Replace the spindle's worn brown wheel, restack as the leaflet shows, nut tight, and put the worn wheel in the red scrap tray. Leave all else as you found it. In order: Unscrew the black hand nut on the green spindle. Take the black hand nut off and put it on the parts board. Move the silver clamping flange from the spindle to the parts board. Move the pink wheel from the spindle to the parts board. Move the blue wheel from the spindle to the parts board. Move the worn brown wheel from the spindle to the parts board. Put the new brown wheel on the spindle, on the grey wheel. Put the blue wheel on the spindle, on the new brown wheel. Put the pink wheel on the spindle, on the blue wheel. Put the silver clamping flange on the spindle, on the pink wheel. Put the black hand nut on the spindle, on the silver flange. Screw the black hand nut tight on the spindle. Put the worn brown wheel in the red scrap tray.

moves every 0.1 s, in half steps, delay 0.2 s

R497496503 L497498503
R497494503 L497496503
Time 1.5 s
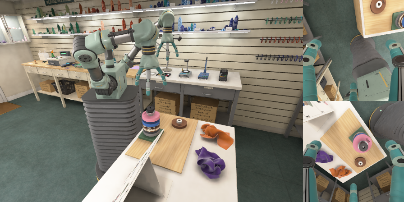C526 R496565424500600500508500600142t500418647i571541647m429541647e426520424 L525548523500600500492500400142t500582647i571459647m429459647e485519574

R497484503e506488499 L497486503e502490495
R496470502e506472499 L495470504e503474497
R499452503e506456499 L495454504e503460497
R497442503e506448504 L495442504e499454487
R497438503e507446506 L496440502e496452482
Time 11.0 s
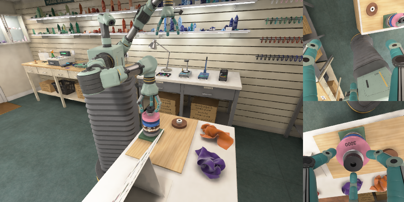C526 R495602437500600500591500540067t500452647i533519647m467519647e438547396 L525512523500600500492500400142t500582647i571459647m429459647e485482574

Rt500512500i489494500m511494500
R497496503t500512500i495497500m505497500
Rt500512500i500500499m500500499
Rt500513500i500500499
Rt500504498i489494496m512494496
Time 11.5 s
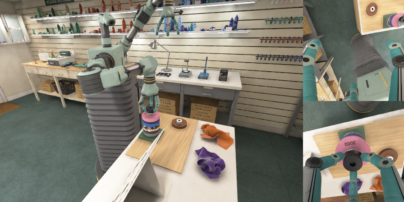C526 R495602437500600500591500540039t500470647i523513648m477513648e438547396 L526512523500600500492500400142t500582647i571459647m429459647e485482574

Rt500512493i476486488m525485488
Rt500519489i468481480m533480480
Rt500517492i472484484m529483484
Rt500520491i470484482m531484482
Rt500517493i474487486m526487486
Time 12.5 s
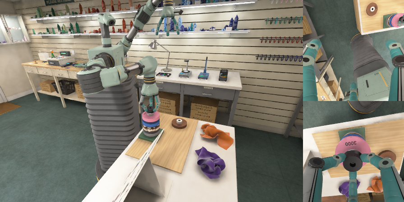C526 R495602437500600500586500552035t500473646i519513647m476510647e438546396 L525512524500600500492500400142t500582647i571459647m429459647e485482574

R498496501500386500500i470479479
R498496501500372500500
R498496501500368500500
R499496503500368500500e503488501
R501496502500368500500
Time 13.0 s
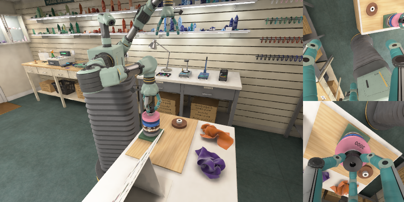C526 R495602437500600500517500599035t500473646i521512647m478512647e438545396 L525512523500600500492500400142t500582647i571459647m429459647e485482574

R501496502499368498500
R501496502499368498500
R499496503499368498500
R501496502499368498500
R502496504499368498500
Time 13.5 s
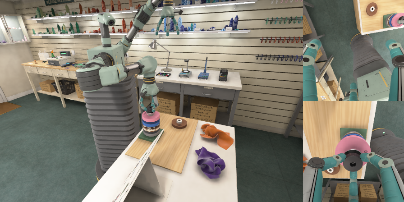C526 R495602437500600501431499572035t500473646i522512647m479512647e438544396 L525512523500600500492500400142t500582647i571459647m429459647e485482574

R502496504499368498500e506488504
R500496504499368498500i466482478
R500496504499370498500
R500496504500370500500
R500496504500368500500
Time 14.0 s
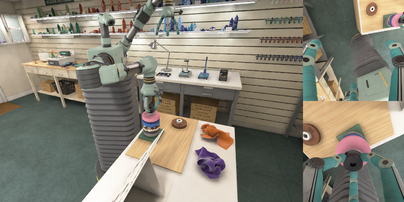C526 R495602437500600500405500467035t500473646i522512647m479513647e438542396 L525512523500600500492500400142t500582647i571459647m429459647e485482574

R501496506502368499500
R501496506502368499500e500492500
R501496506502368499500
R498496505502368499500
R498496505502368499500
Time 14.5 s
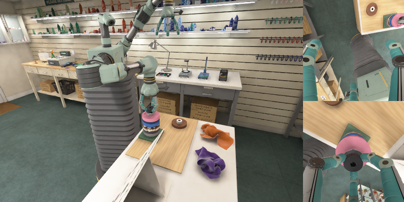C526 R495602437500600500480500402035t500474645i521513647m479513647e438541396 L525512523500600500492500400142t500582647i571459647m429459647e485482574

R498496505500368500500e503490503
R498496505500368500500
R498496505500368500500
R498496505503368501500
R498496505501374502500
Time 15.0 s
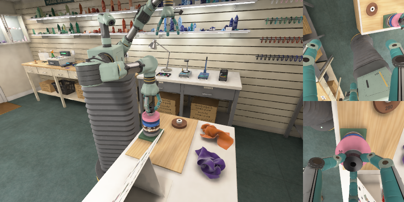C526 R495602437500600499567500426035t500473645i521512647m478512647e438539397 L526512523500600500492500400142t500582647i571459647m429459647e485482574

R498496505501410502500
R498496505500454500500
Ri466482478m535484478
hold
hold
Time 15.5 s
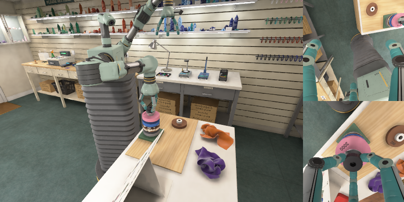C526 R495602437500600500599500487035t500473646i521512647m478512647e438539397 L525512523500600500492500400142t500582647i571459647m429459647e485482574

R497496503500506500500t500513495i479489490m521491490
R497496503500518500500t500501500i498499500m502499500e503490503
R497496503501558502500t500499500i501501500m499500500
R497496503501600502500t500498500i502501500m498501500
R497498503500630500500t500497499i502502499m498501499
R497498503500638500500t500495500i506504499m494503499
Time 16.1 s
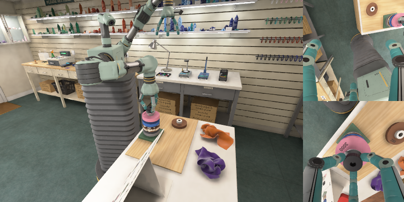C526 R495602437500600500597500475038t500472646i523513648m477513648e438538397 L525512523500600500492500400142t500582647i571459647m429459647e485482574

R497498503500640500500
R497496503500638500500t500498501i504502500m496502499
R496496502500640500500t500500501m499500500
R496496502500640500500e503502501
R496498502500640500500
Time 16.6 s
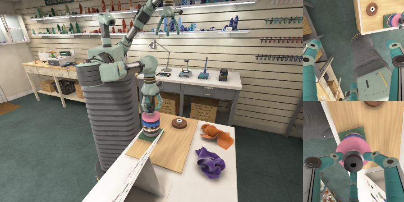C526 R495602437500600500515500401051t500467646i528516647m471517647e438541396 L525512523500600500492500400142t500582647i571459647m429459647e485482574

R499498503500638500500m501500500
R497498503500638500500
R499496503500638500500
R497496503498640501500
R497496503498640501500
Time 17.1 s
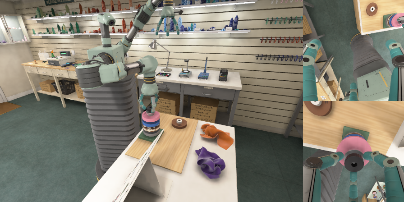C526 R495602437500600501419500442050t500467647i529516647m471517647e438542396 L525512523500600500492500400142t500582647i571459647m429459647e485482574

R497498503500640500500e505502502
R499498503500638500500
R498496501500638500500
R496496502500640500500
R497496503500640500500
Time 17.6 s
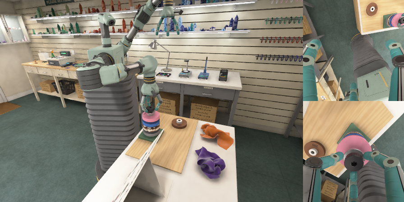C526 R495602437500600500407500536050t500467647i529516647m471517647e438543396 L526512523500600500492500400142t500582647i571459647m429459647e485482574

R497498503500640500500
R499498503498638501500e507502501
R499498503498638501500
R499496503500640500500
R497496503500640500500
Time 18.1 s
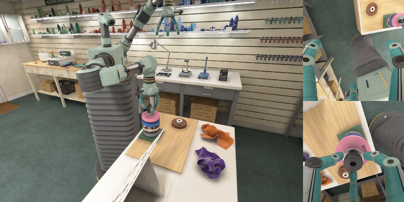C526 R495602437500600500490500599050t500467647i529516647m471517647e438545396 L525512523500600500492500400142t500582647i571459647m429459647e485482574

R496496502500640500500
R496498502500630500500e503502501
R499498503500590500500
R499496503500544500500
hold
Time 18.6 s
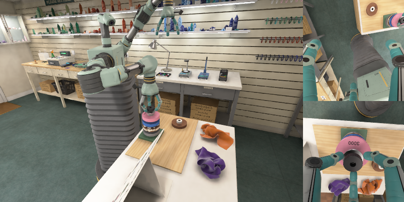C526 R495602437500600500583500555050t500467647i529516647m471517647e438546396 L525512523500600500492500400142t500582647i571459647m429459647e485482574

hold
hold
R497498503500498500500t500509500i492496500m508495500
R497498503500496500500t500503499i497498499m503498499
R497498503499494498500t500509497i489494496m511494496
R499496503499484498500t500500499i495497500m501499500
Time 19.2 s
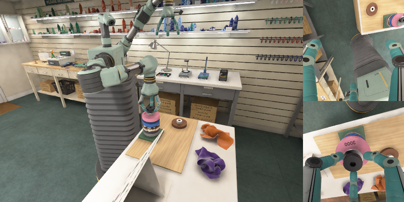C526 R495602437499600500592500538043t500471647i526515647m474515647e439546396 L525512523500600500492500400142t500582647i571459647m429459647e485482574

R496496502500444500500t500499501i497498501m499500501
R496496502500400500500t500505499i496497499m506496498
R496496502500372500500t500513496i488492493m516492493
R498496501500364500500t500518493i480487489m522488489
R498496501500362500500t500516493i481488489
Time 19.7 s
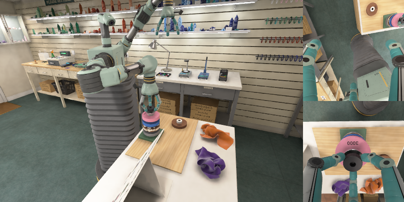C526 R495602437500600500576500565039t500471647i522514647m475513647e438546396 L525512524500600500492500400142t500582647i571459647m429459647e485482574

R499496503499360498500e503486503
R499496503499360498500
R499494503499360498500
R499496503500360500500
R499496503500360500500
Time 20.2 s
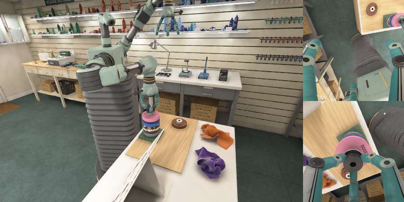C526 R495602437500600500478500597036t500474646i521514646m478513646e438544396 L525512523500600500492500400142t500582647i571459647m429459647e485482574

R499496503500360500500
R500494504500360500500
R500494504500360500500e503488501
R500496504499360498500
R498496505499362498500
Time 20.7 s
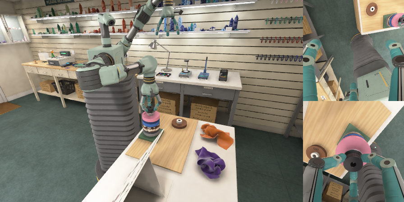C526 R495602437500600500401500513036t500474646i521514646m478513646e438543396 L525512523500600500492500400142t500582647i571459647m429459647e485482574

R498496505500362500500
R498496505500360500500
R498496505500360500500
R498494505500360500500e503488503
R498494505500360500500
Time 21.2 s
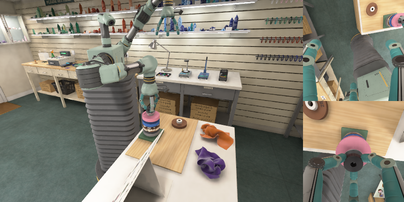C526 R495602437500600500443500418036t500474645i521514646m478514646e438541396 L525512523500600500492500400142t500582647i571459647m429459647e485482574

R497496503500360500500
R498496505502360499500
R497494503501360502500
R497494503501362502500e503490501
R497496503500362500500
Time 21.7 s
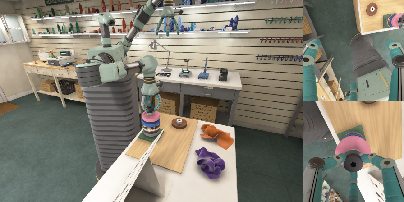C526 R495602437500600500538500407036t500474645i521514646m478513646e438540396 L526512523500600500492500400142t500582647i571459647m429459647e485482574

R497496503500368500500
R497496503500408500500
hold
R497496503500488500500
hold
